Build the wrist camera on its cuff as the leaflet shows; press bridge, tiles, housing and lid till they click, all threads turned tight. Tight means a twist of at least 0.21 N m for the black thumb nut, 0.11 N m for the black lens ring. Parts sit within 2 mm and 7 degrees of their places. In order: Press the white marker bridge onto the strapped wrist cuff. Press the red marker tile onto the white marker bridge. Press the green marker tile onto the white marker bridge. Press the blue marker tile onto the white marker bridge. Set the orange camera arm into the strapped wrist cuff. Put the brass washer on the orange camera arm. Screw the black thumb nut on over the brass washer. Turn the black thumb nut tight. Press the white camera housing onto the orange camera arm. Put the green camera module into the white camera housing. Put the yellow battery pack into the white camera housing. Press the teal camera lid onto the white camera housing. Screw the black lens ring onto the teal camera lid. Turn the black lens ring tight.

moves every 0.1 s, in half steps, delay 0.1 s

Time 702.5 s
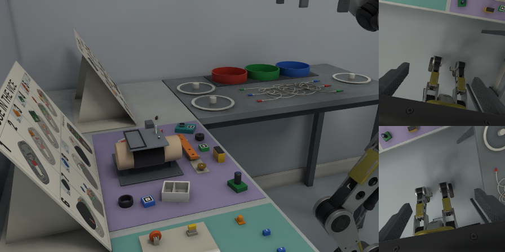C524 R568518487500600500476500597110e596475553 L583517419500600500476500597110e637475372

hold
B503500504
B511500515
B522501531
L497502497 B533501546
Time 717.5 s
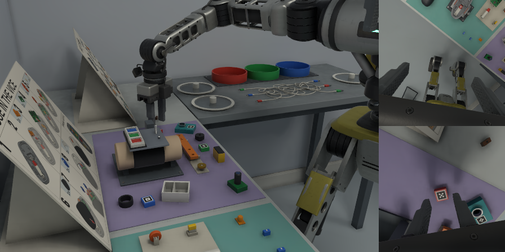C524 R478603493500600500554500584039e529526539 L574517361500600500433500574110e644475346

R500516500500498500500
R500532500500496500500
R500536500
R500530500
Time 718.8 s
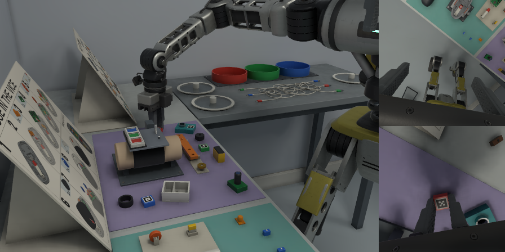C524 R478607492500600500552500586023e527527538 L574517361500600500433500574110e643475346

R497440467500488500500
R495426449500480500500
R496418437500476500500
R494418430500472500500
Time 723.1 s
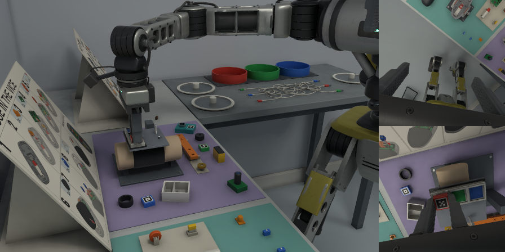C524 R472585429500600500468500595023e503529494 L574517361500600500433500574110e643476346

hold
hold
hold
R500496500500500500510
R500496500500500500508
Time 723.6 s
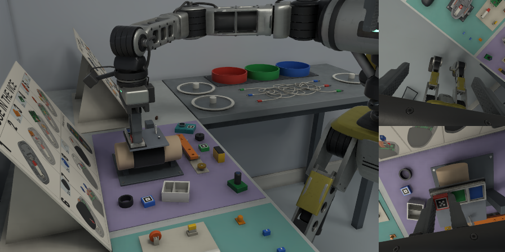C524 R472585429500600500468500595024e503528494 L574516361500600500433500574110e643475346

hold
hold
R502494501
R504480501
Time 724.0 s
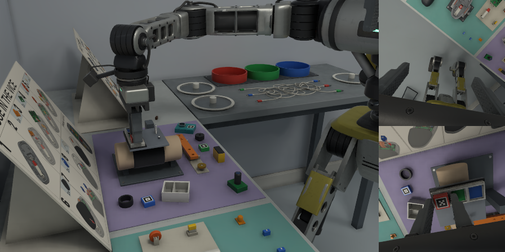C524 R472584429500600500468500595031e503528494 L574517361500600500433500574110e643475346

R513468511500500500509
R528460527
R547466547
R564482562
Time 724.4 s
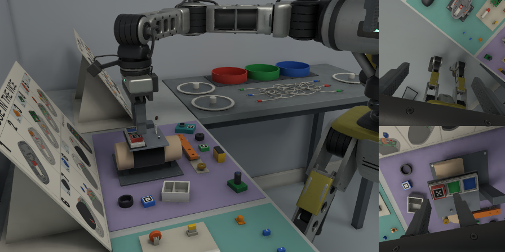C524 R477577433500600500468500595040e505526501 L574517361500600500433500574110e643475346

R574504570
R574524570
R571542567
R570554564
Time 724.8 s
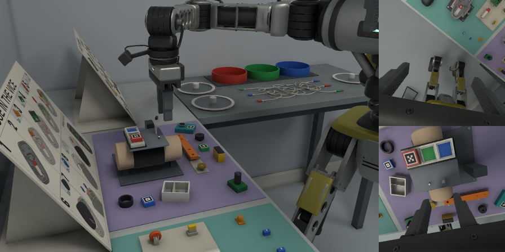C524 R492579447499600500468500595040e512527519 L574517361500600500433500574110e643475346

R567560561501502498500
R563566560
R553568552
R542564541500500500500
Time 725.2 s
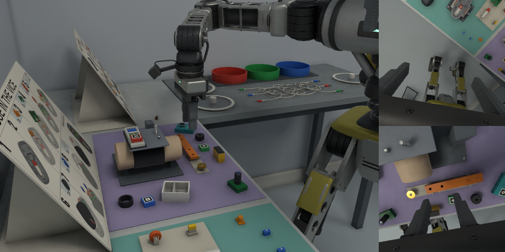C524 R504590459500600500469500595040e519528529 L574517361500600500433500574110e643475346

R532552529
R523538519
R513522511
hold
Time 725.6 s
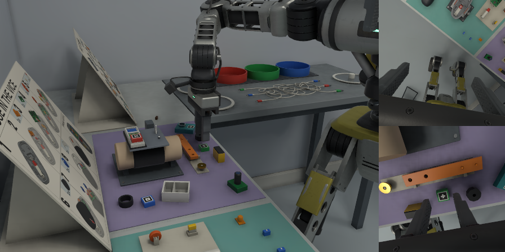C524 R512602466500600500469500595040e523528534 L574517361500600500433500574110e643475346

hold
hold
hold
R500516500
R499530497
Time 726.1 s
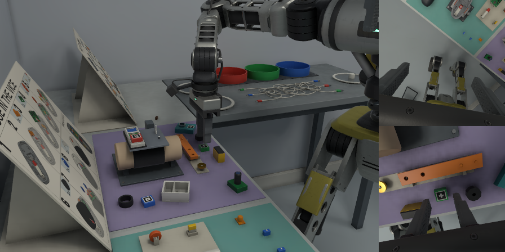C524 R512603466500600500469500595040e524528534 L574517361500600500433500574110e643475346

R501534498
R500530500
R500518500500502500500
R500508500500502500460
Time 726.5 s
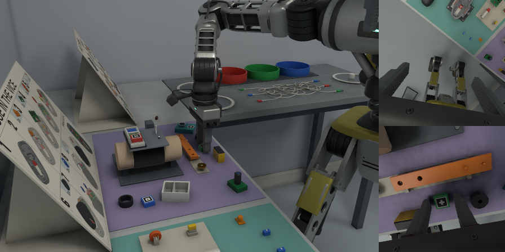C524 R512610466500600500469500595040e522529533 L574517361500600500433500574110e643475346

hold
hold
hold
R500498500
R498486499
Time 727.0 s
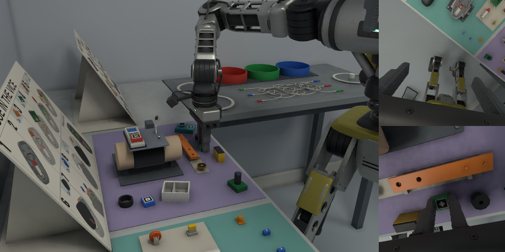C524 R512610466500600500469500595023e522529532 L574517361500600500433500574110e643475346

R496474499500504500500
R488458491500512500500
R478444484500522500500
R467430475500536500500
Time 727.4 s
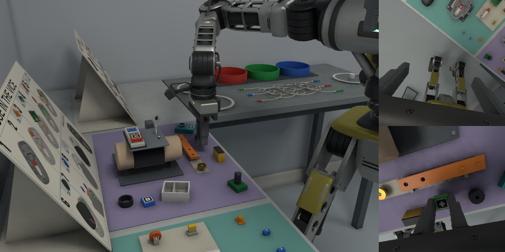C524 R510603465500600500475500597023e522529533 L574517361500600500433500574110e643475346

R458424470500546500500
R449424464500552500500e475490469 Le498500499
R444428460500558500500
R437434456500564500500
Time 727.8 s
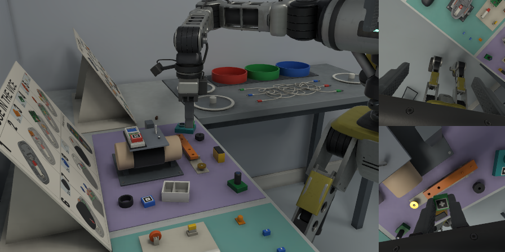C524 R501587458500600500510500599023e519527529 L574516361500600500433500574110e643475346

R436446455500568500500
R431456451500572500500
R429468450499574502500
R429484450499574502500
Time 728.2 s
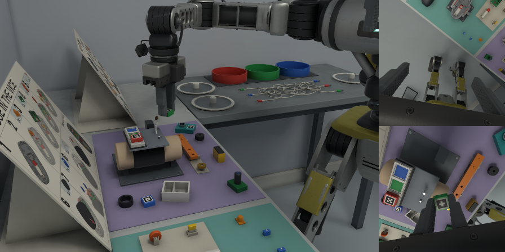C524 R485576446501600500564500577023e509525514 L574517361500600500433500574110e643475345

R431500451499574502500
R439518456499564502500
R451532465501552503500
R469534480499534502500
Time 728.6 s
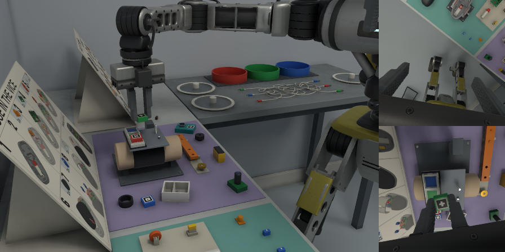C524 R472578437500600500592500539023e505526501 L574517361500600500433500574110e643475345

R484530490499516502500
R494518498
hold
R500502500500500500500
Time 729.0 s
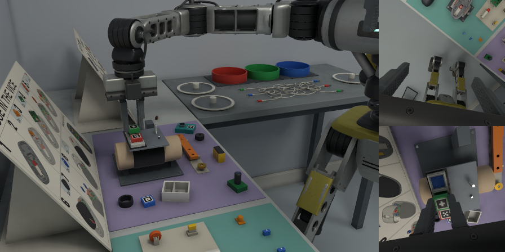C524 R470582436500600500595500532023e505528499 L574517361500600500433500574110e643475345

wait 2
R500504500
R500508500
R500512500
R500510500
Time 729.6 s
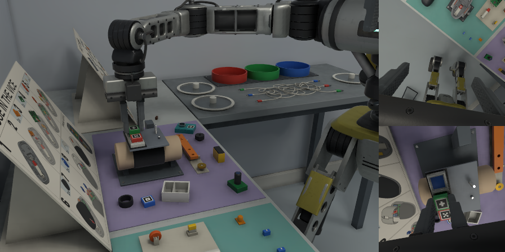C524 R470583436500600500595500532023e504528499 L574517361500600500433500574110e643475345

R500508500e500496500
R500504500
R500510500
R500518500
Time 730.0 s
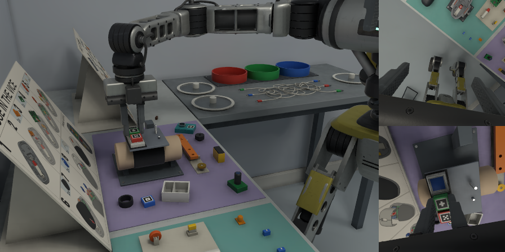C524 R470584436500600500595500532023e504528499 L574516361500600500433500574110e643475345

R500524500
R500528500
R500528500
hold
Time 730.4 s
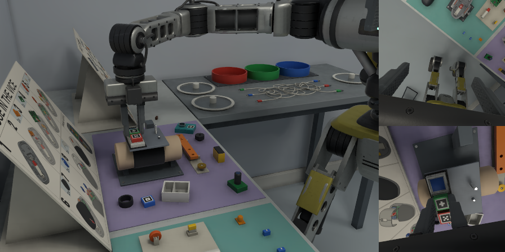C524 R470585436499600500595501532023e505528499 L575516362500600500433500574110e643475345

hold
R500518500
R500508500
R501502498
R501496498
hold
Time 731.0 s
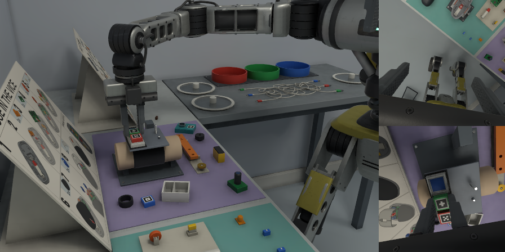C524 R470585436500600500595500532023e504528499 L574517361500600500433500574110e643475345

hold
hold
R501496498500500500510
R501496498500500500508
hold
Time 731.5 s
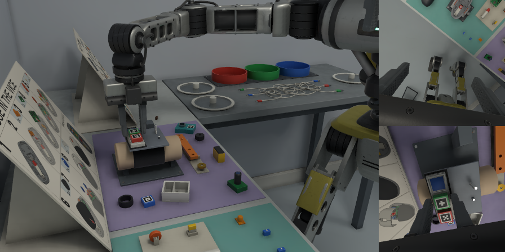C524 R470584436500600500595500532031e504528499 L574516361500600500433500574110e643475345

hold
R499494502500502500500
R500482500500504500500
R504470489500514500509
R509462476500532500500
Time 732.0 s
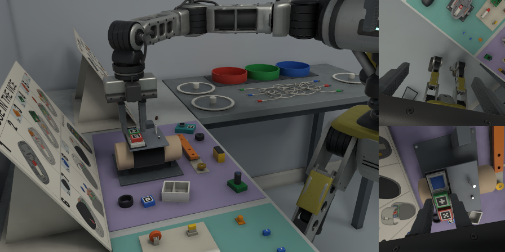C524 R470582436500600500595500531031e504527499 L574517361500600500433500574110e643475345

R513466460500550500500
R517482449500564500500
R519496443500572500500
R520500441500576500500e496494452 Le499500502
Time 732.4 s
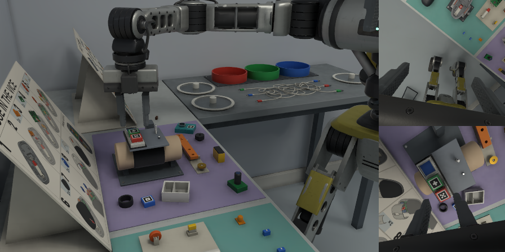C524 R472576428500600500600500498040e503526493 L574517361500600500433500574110e643475345

R519516443500576500500
R518542445500572500500
R517570447500568500500
R516582451500564500500
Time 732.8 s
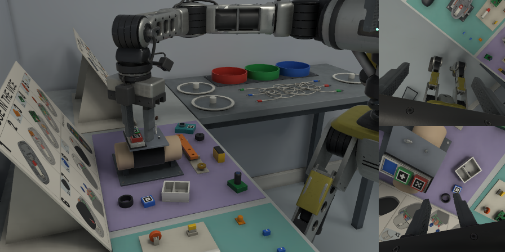C524 R477582414500600500580500441040e503528480 L574517361500600500433500574110e644475345

R516582457500556500500
R510574467499544502500
R506558477499532502500
R506540485497520501500
